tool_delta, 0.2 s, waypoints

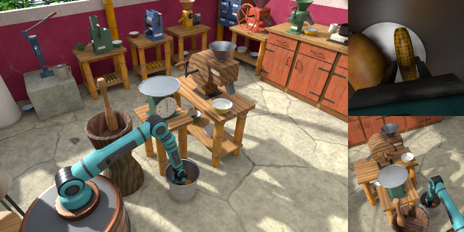R -36 1669 1195, -7 100 -4, -99 -7 11, 48. Camera 1705, -3 60 80, 100 4 0

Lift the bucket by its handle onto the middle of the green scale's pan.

R502503451
